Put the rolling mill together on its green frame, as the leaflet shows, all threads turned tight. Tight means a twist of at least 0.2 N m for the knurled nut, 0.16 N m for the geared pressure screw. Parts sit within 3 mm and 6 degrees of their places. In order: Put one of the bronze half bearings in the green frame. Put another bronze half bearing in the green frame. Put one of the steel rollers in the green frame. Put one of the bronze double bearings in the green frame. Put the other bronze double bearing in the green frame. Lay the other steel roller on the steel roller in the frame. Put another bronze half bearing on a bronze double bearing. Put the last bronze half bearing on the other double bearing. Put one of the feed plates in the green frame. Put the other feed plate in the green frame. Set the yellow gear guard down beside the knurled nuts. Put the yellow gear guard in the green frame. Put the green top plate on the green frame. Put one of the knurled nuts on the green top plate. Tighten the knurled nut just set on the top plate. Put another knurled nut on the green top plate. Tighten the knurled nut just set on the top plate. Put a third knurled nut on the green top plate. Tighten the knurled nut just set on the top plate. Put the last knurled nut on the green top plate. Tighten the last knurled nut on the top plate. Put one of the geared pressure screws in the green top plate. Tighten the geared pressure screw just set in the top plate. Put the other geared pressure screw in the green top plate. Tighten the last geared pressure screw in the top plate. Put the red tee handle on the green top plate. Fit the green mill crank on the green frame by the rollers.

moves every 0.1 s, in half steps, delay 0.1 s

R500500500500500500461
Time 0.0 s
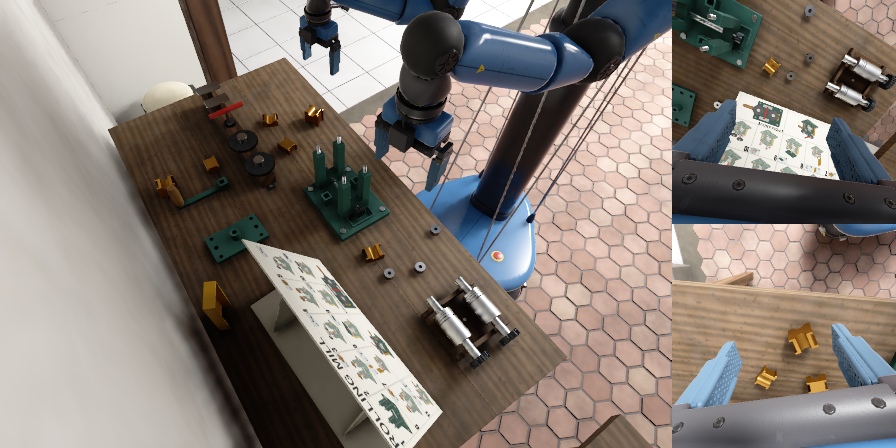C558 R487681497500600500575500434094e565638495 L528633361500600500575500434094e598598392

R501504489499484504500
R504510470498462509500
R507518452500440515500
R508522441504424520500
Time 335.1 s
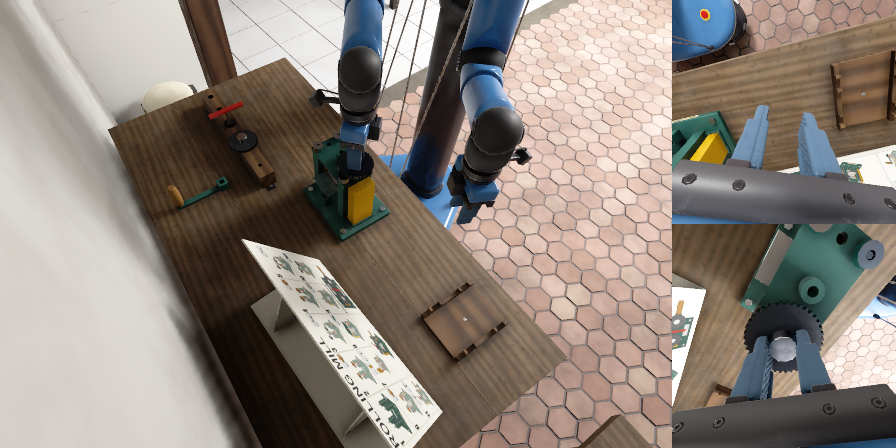C558 R509668397500600500536500593027e515610477 L562674366500600500515500401033e577639441

R501498504500614500500
R502498506500614500500
R502498506500614500500
R502498506500614500500
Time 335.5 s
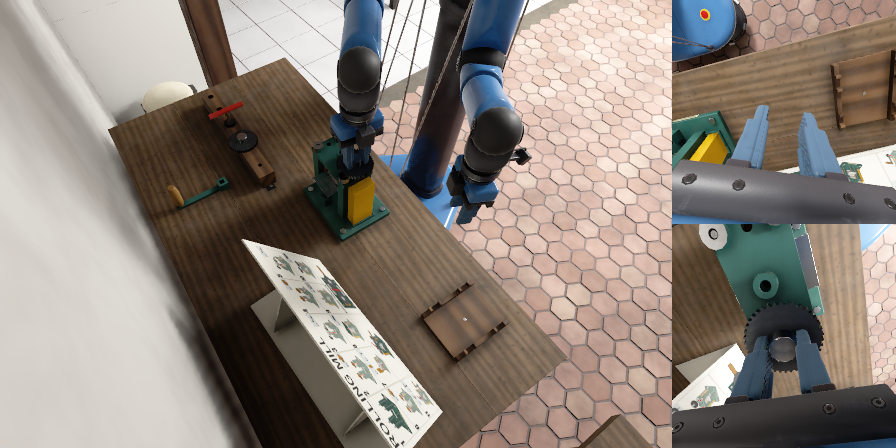C558 R508668396500600499595501533027e515610477 L562674366500600500515500401033e577639441

R502498508499614498500
R504498507501616498500
R504498507501616498500
R504498507501614498500
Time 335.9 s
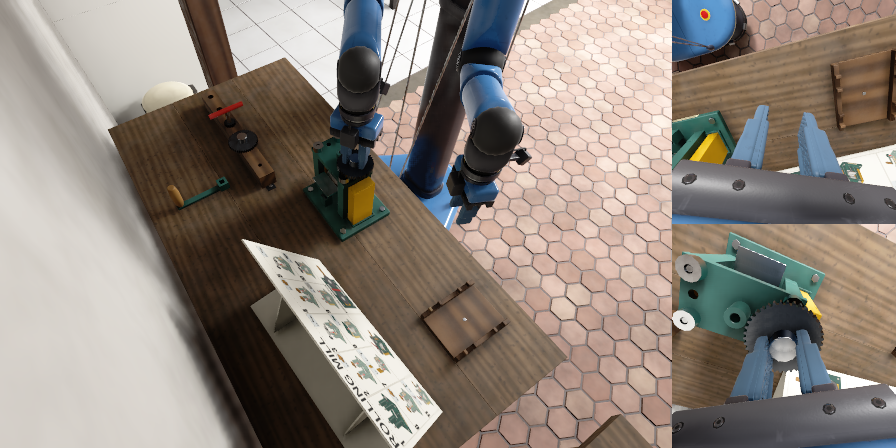C558 R508668397499600499585500448027e515610477 L562674366500600500515500401033e577639441

R506498507501612498500
R506498507501614498500
R506498505499614496500
R507498504499614496500
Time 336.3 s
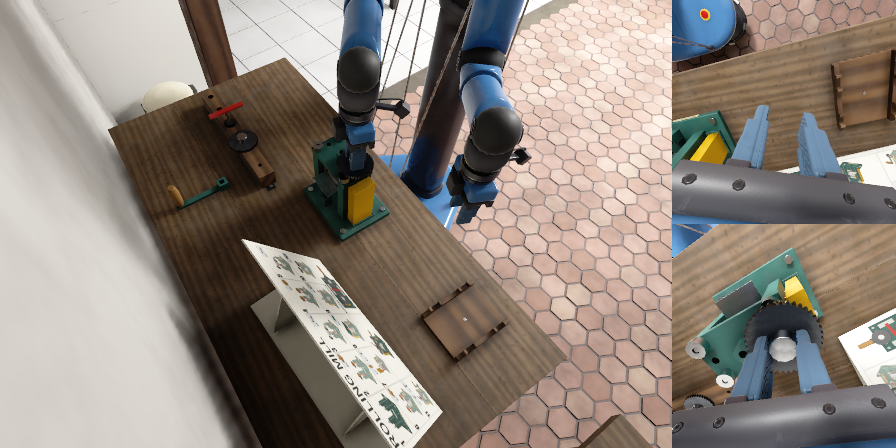C558 R508668397499600500515500401027e515610477 L562674366500600500515500401033e577639441

R507498504499614498500
R507498504499614498500
R507498502499614498500
R507500502499606498511
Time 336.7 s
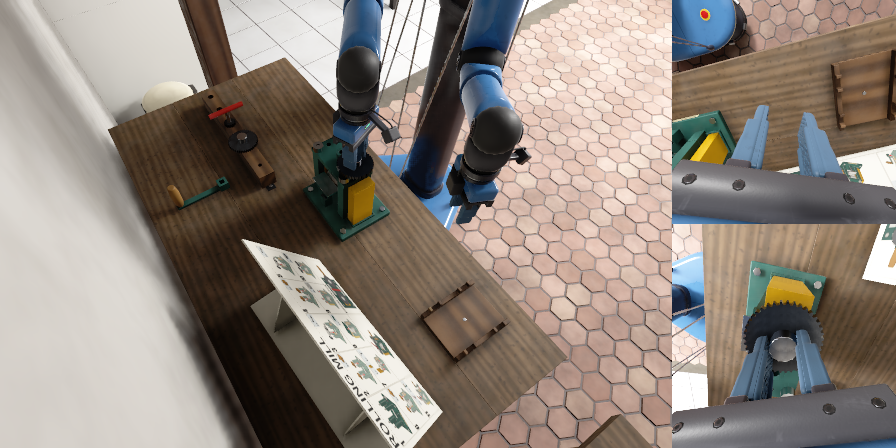C558 R508668397499600500434500425027e515610477 L562674366500600500515500401033e577639441

R506500500499566498500
hold
R504500501
hold
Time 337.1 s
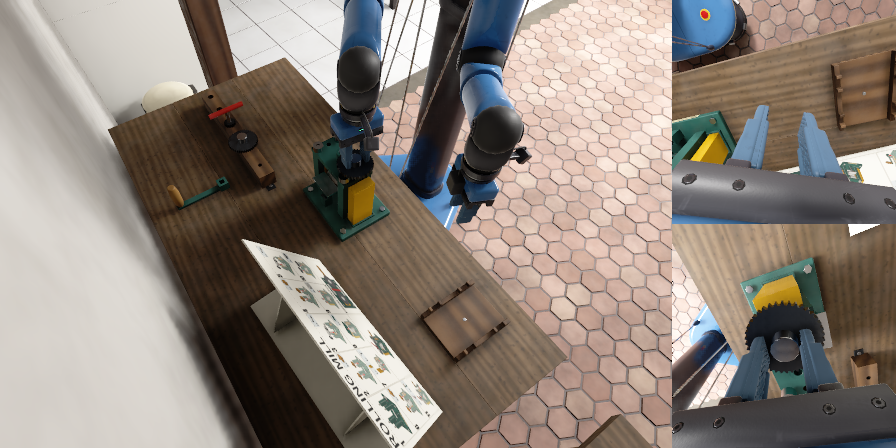C558 R508668397500600500410500457038e515610477 L562673366500600500515500401033e577639441

hold
R500500500500492500500
R500500500500452500500
R501500502500408500500
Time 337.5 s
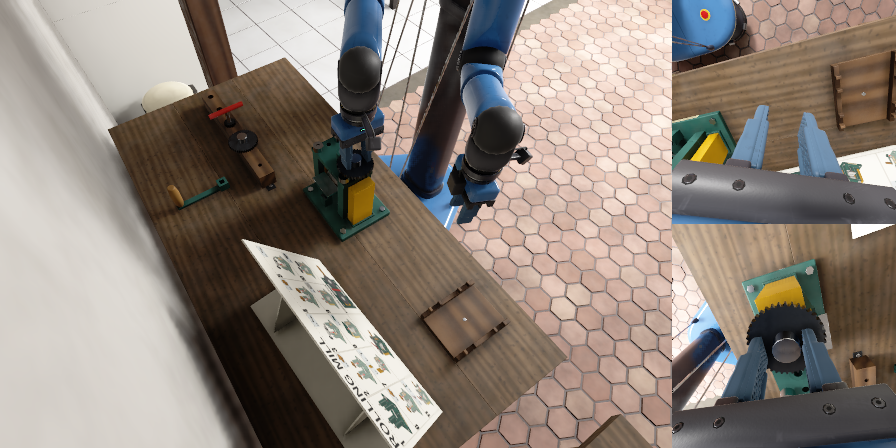C558 R509668397500600500414500450038e515610477 L562674366500600500515500401033e577639441

R501500502498390501500
R500498500498386501500
R500498500500386500500
R500500500500386500500
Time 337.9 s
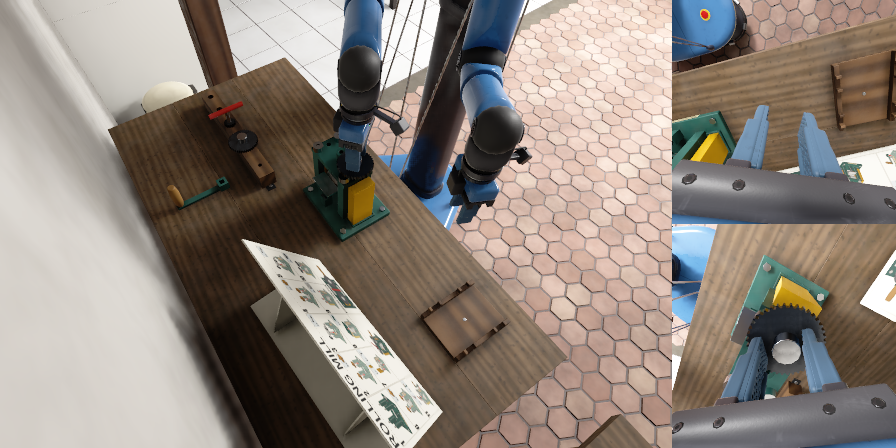C558 R509668397500600499479499402038e515611478 L562673366500600500515500401033e577639441

R500500500500386500500
R500500500501384502500
R500498500501386502500
R501498502500386500500
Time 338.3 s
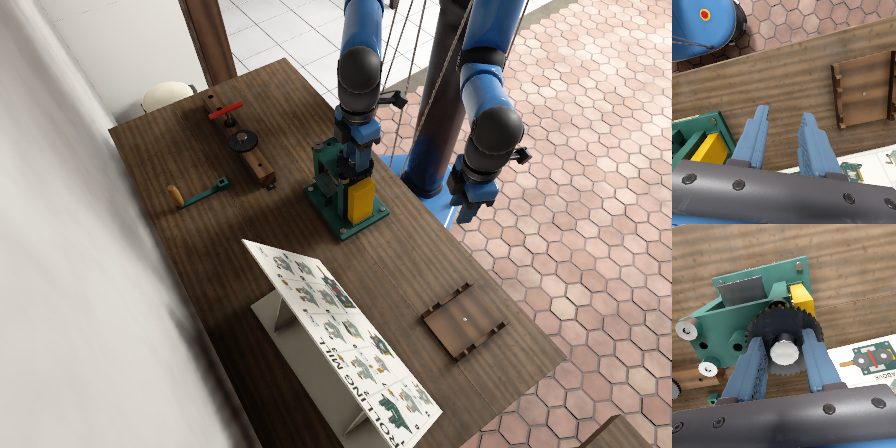C558 R509668397500600500561500421038e515610477 L562673366500600500515500401033e577639441

R501500502500386500500
R500500500500386500500
R500500500500386500500
R500500500500386500500
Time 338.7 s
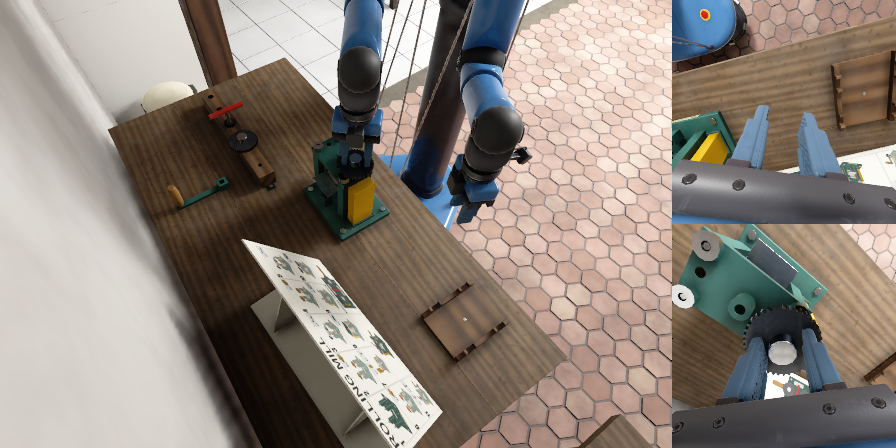C558 R509668397500600500600500496038e515610477 L562673366500600500515500401033e577639441

R500500500500386500500
R500498500498386501500
R501498502498384501500
R501500502501386502500
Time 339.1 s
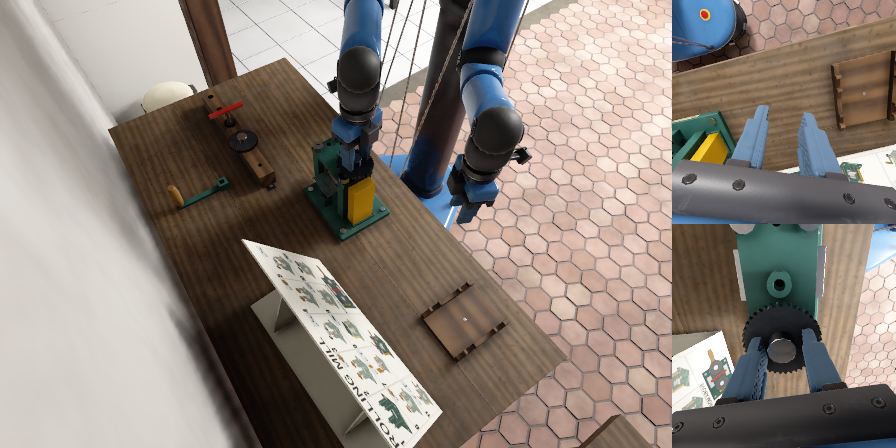C558 R509668397500600499567500574038e515610477 L562674366500600500515500401033e577639441

R500500500501386502500
R500498500500386500500
R500500500500386500500
R500500500500386500500
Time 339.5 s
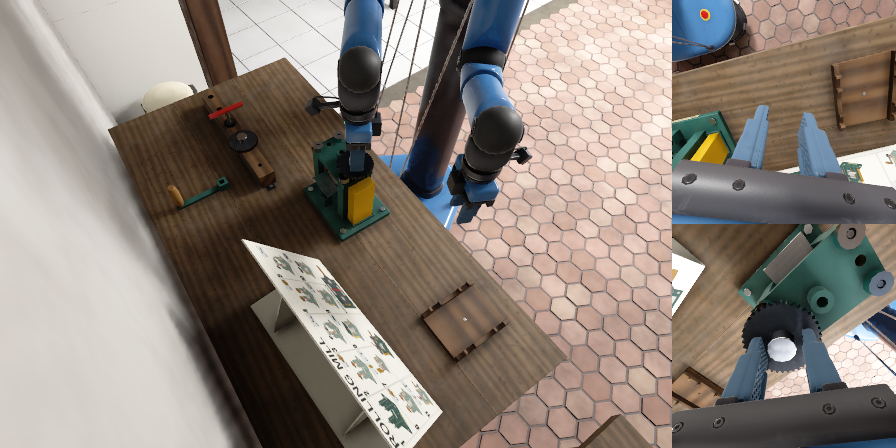C558 R509668397500600500487500599038e515610477 L562673366500600500515500401033e577639441

R500498500498384501500
R500498500498394501462
R501500502500434500500
hold
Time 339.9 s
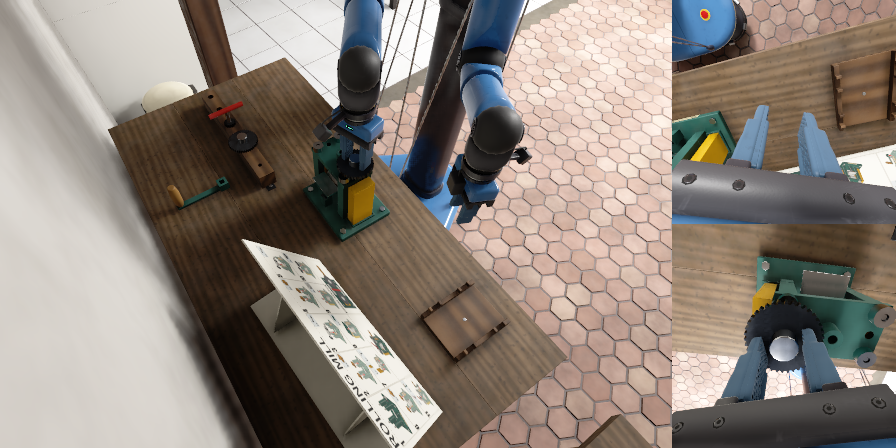C558 R509668397500600499420500560038e515611477 L562673366500600500515500401033e577639441

hold
R500500500500500500500
hold
R500500500500508500500
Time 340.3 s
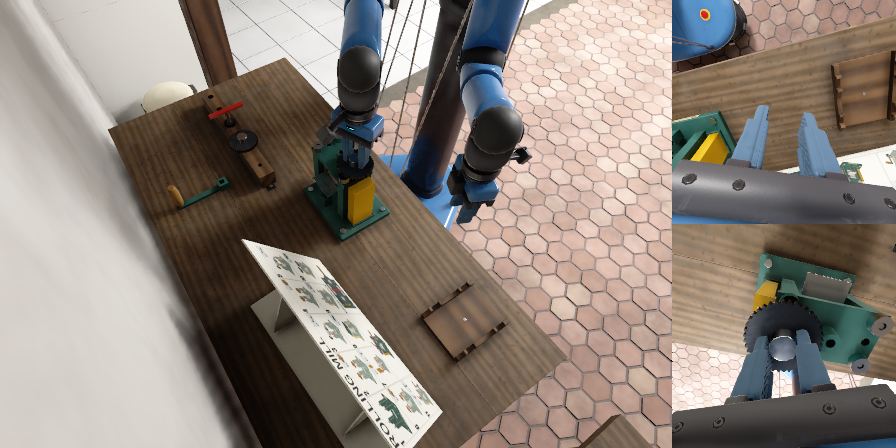C558 R508668397500600500417500556027e515610477 L562673366500600500515500401033e577639441

R500500500500548500500
R500500500500592500500
R500500500500612500500
R500500500500614500500
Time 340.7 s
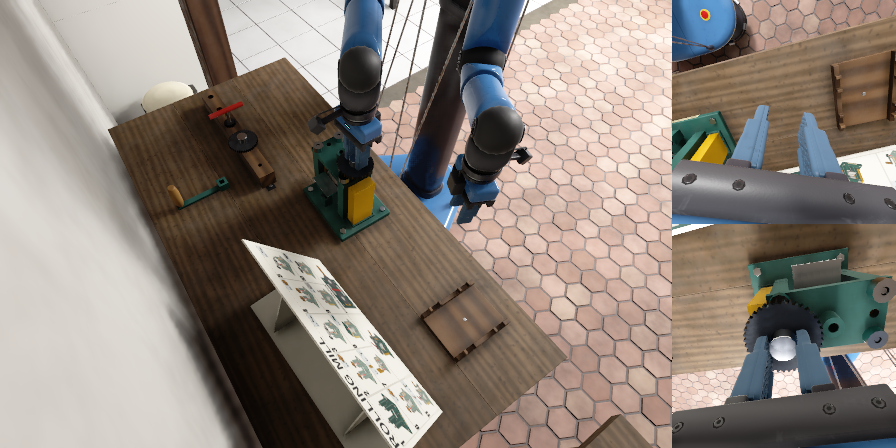C558 R509668397500600500452500587027e515610477 L562674366500600500515500401033e577639441

R501500502500614500500
R499500502500614500500
R499500502499614498500
R499500504499614498500
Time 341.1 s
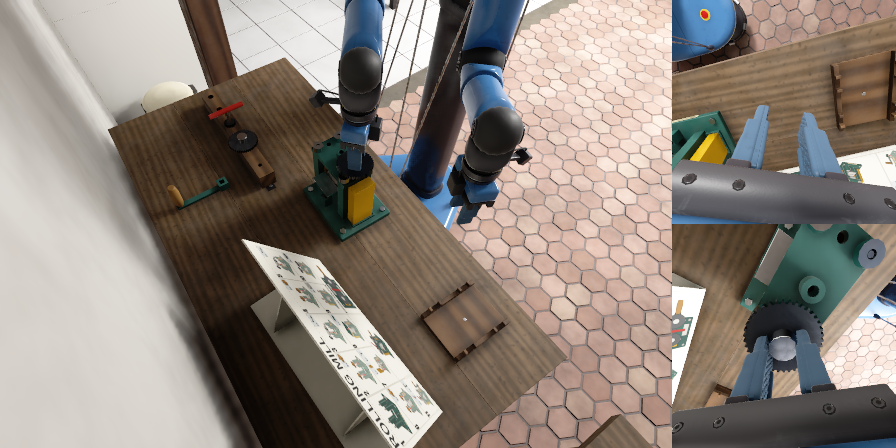C558 R509668397500600500536500593027e515610477 L562674366500600500515500401033e577639441

R500500506500614500500
R500500506502614499500
R500500508502614499500
R502500508502614499500
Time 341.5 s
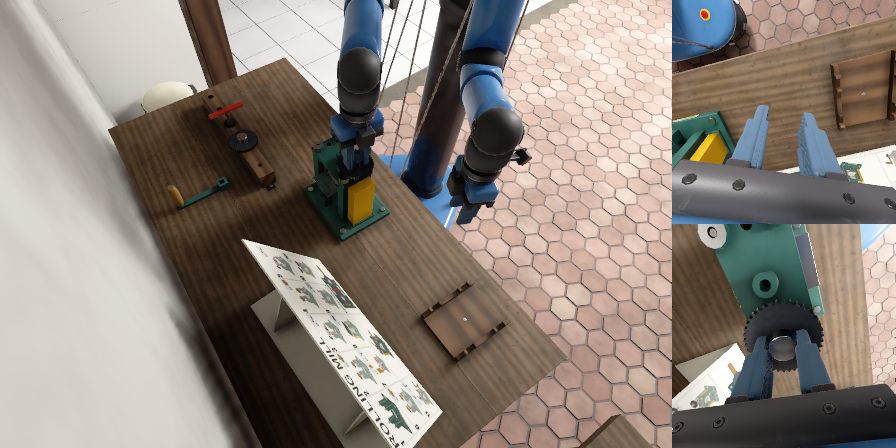C558 R508668396500600499594501533027e515610477 L562674366500600500515500401033e577639441

R502500508501616498500
R503500510501614498500
R505500509501614498500
R505500509501614498500
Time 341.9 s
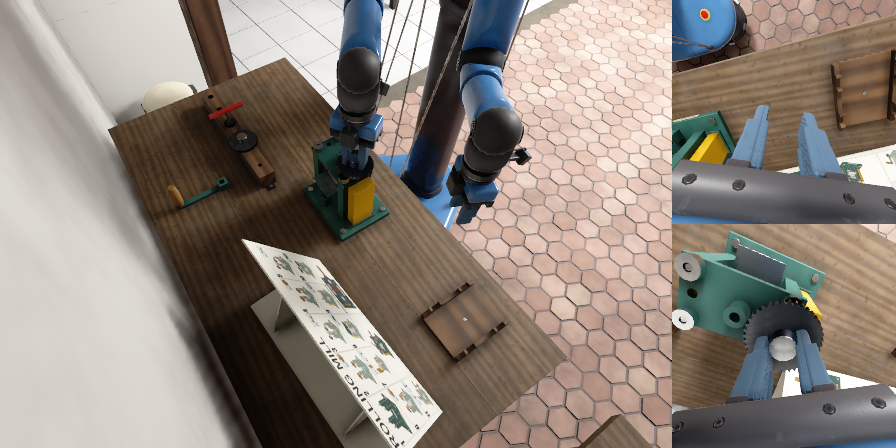C558 R508668396499600499586500449027e515610477 L562674366500600500515500401033e577639441

R507500509501614498500
R506500507501614498500
R508500506499614496500
R508500506499614496500
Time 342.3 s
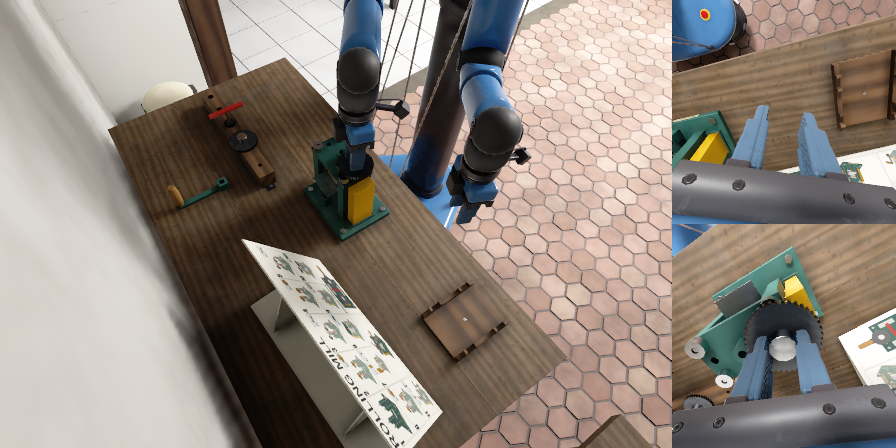C558 R507668397499600500515500401027e515610477 L562674366500600500515500401033e577639441

R507500504499614498500
R507500504499614498500
R507500502499614498500
R507500502499606498511
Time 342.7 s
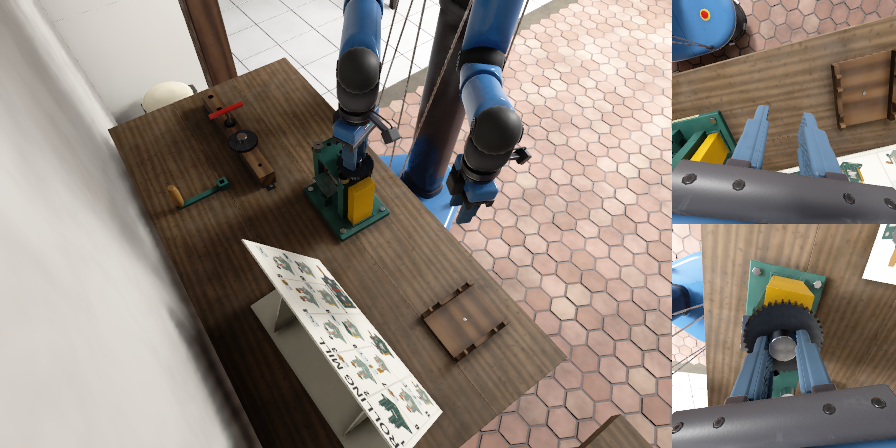C558 R508668397499600500434499425027e515610477 L562674366500600500515500401033e577639441

R506500500499564498500
R506500500499522498500
hold
hold
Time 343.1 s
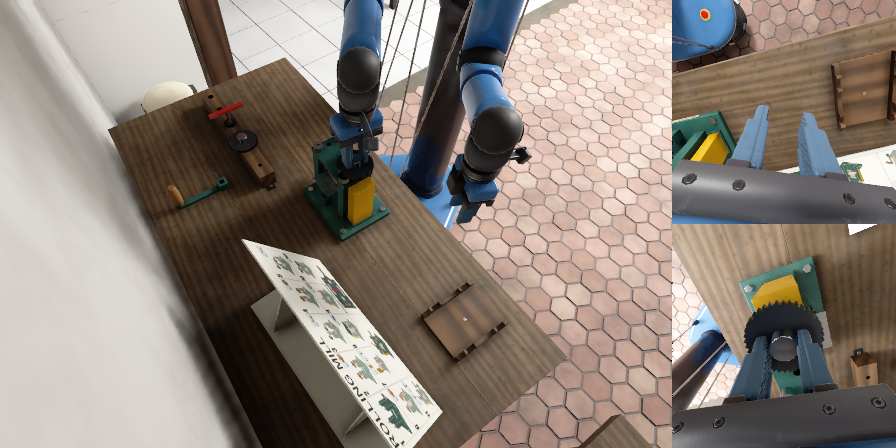C558 R508668398500600500410500457037e515610477 L562673366500600500515500401033e577639441

hold
hold
hold
hold
hold
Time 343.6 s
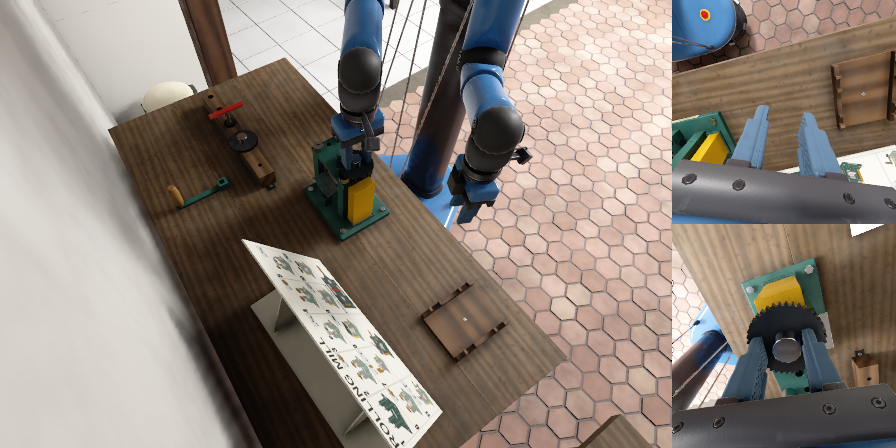C558 R509668397500600500410500456038e515610477 L562673366500600500515500401033e577639441

R498500501
hold
hold
hold
R500498500500452500500
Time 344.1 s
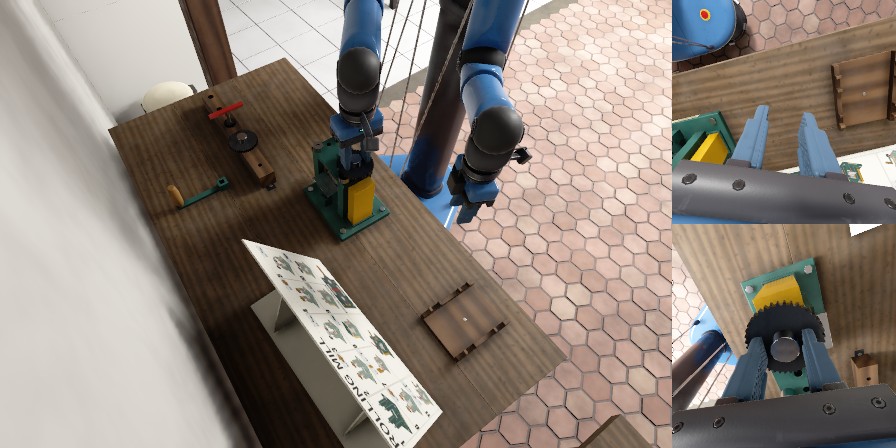C558 R508669397500600500410500456038e515610477 L562673366500600500515500401033e577639441

R500498500500404500500
R500500500498388501500
R500500500498386501500
R501500502500384500500
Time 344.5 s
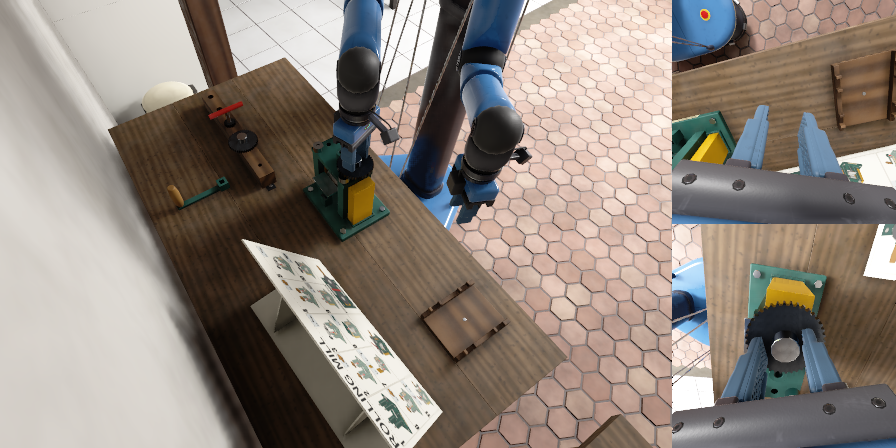C558 R508668397500600499448499415038e515611477 L562673366500600500515500401033e577639441

R501498502500384500500
R500500500500386500500
R500500500501386502500
R500498500501386502500
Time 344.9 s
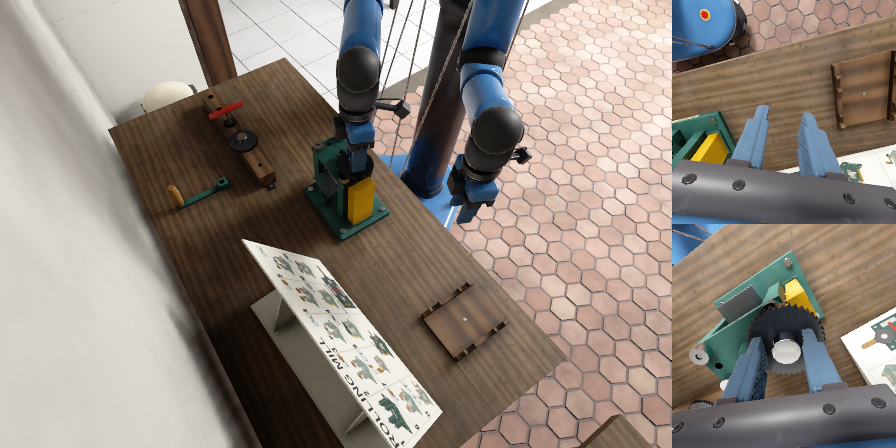C558 R508669397500600499533499405038e515611477 L562673366500600500515500401033e577639441

R500498500500386500500
R500500500500386500500
R500500500500386500500
R501500502500386500500
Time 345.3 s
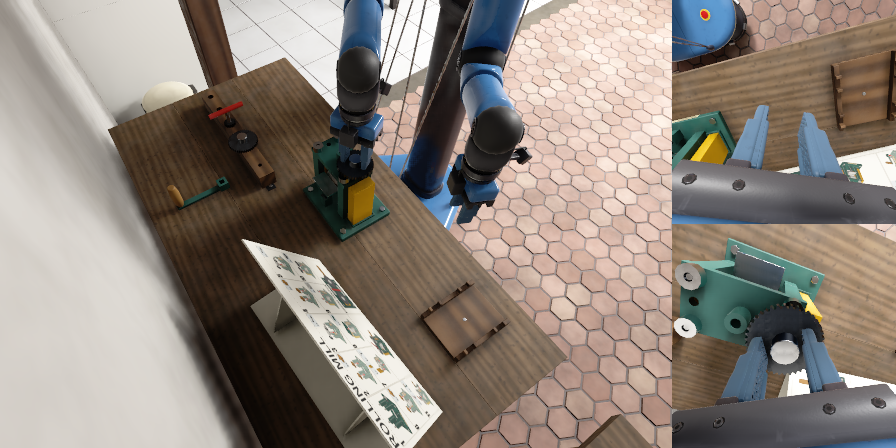C558 R508668397500600500593500464038e515610477 L562673366500600500515500401033e577639441

R501500502500386500500
R500500500500386500500
R500498500498386501500
R500498500498386501500
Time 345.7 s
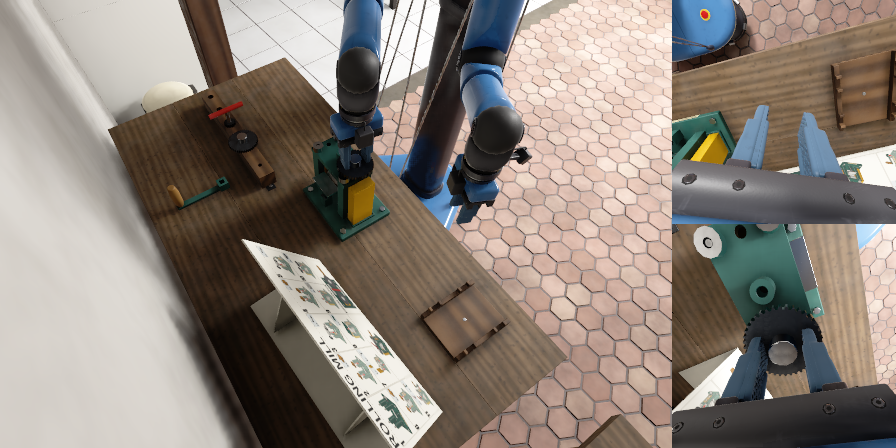C558 R508669397500600500588500548038e515610477 L562673366500600500515500401033e577639441

R501500502501386502500
R500500500501386502500
R500500500500386500500
R500498500500384500500
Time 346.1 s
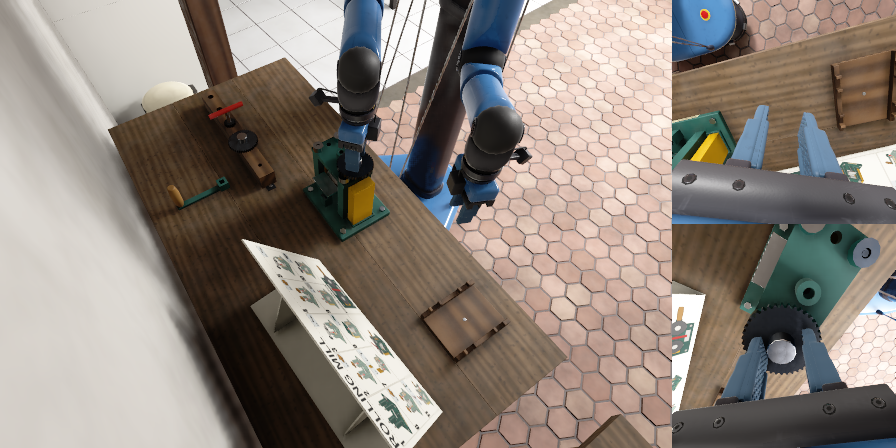C558 R508669397500600500520500598038e515610477 L562673366500600500515500401033e577639441

R500498500500384500500
R500500500498386501500
R501500502498394501462
R501500502500434500500
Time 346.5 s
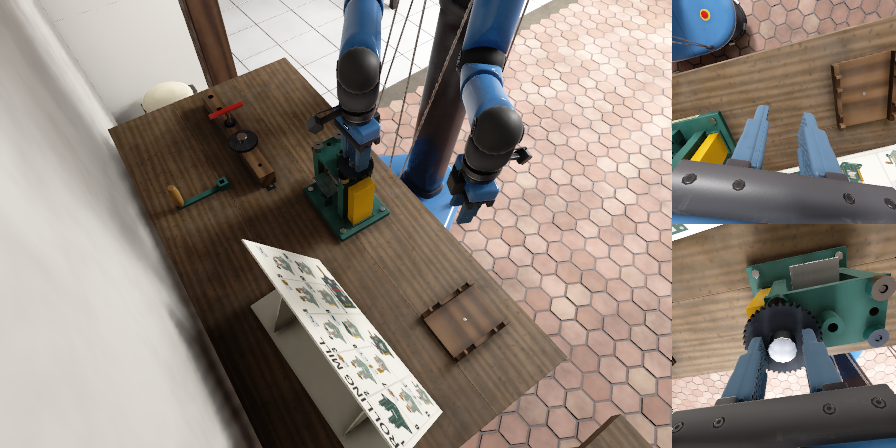C558 R508668397500600500437500578038e515610477 L562673366500600500515500401033e577639441

hold
hold
R500500500500500500500
hold
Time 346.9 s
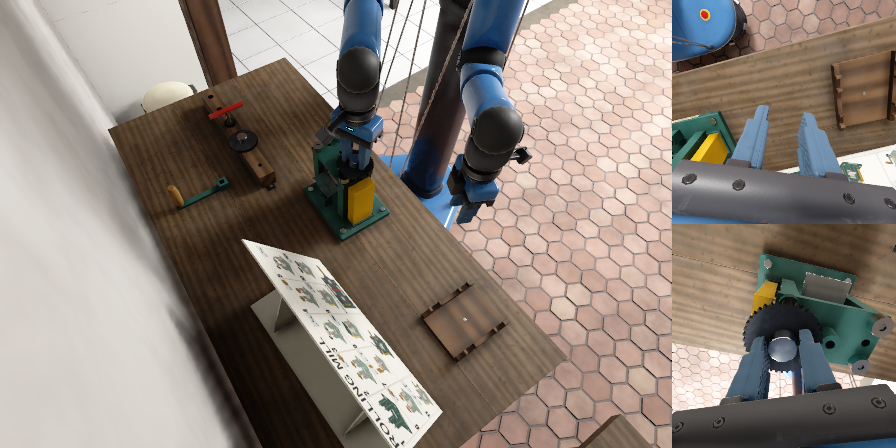C558 R508668397500600499417500556027e515611477 L562673366500600500515500401033e577639441

R500500500500508500500
R500500500500548500500
R500500500500592500500
R498500501500610500500
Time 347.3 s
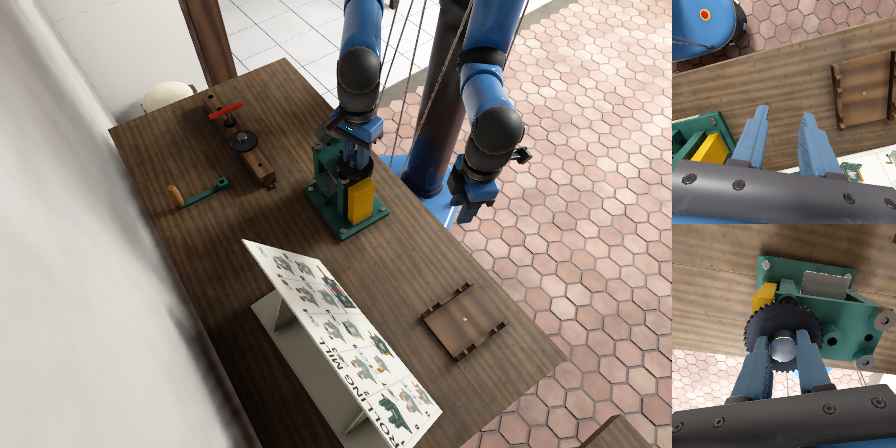C558 R508669397500600499427500568027e515610477 L562673366500600500515500401033e577639441

R499500502500614500500
R499500502500614500500
R499500502500614500500
R497500505499614498500
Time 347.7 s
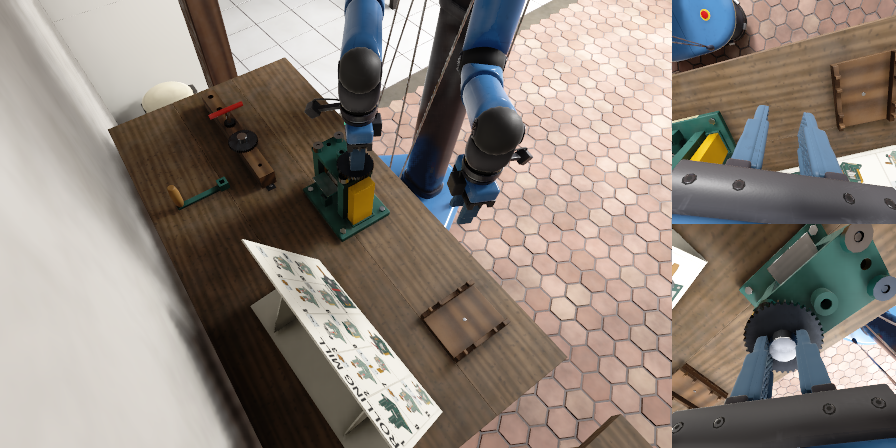C558 R509669397500600499504501600027e515611477 L562674366500600500515500401033e577639441

R497500505499614498500
R497500505502616499500
R498500507502616499500
R500500506502614499500
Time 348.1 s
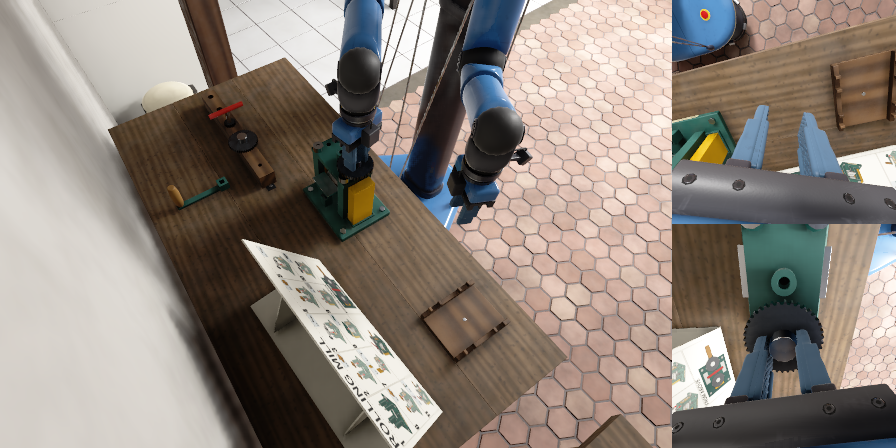C558 R508669396500600499579501561027e515610477 L562674366500600500515500401033e577639441

R500500508501614498500
R500500508501614498500
R500500508501614498500
R502500508501614498500
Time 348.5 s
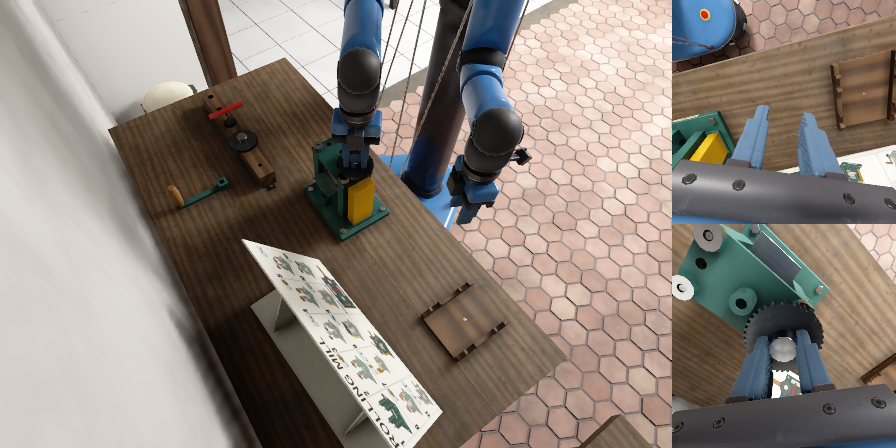C558 R508669396499600499598501479027e515611477 L562674366500600500515500401033e577639441

R502500508501614498500
R504500507501614496500
R504500507501614496500
R504500507499614498500
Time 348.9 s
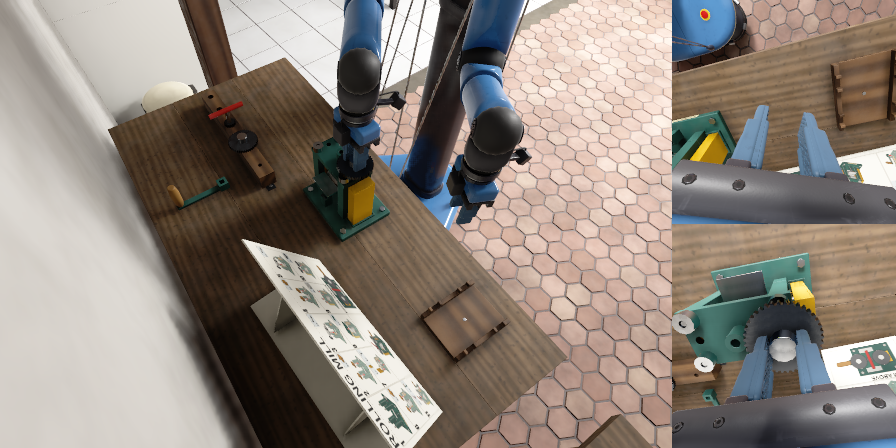C558 R508669397499600499546500411027e515610477 L562674366500600500515500401033e577639441

R504500505499614498500
R506500505499614498500
R506500505499614498500
R505500503499614498500
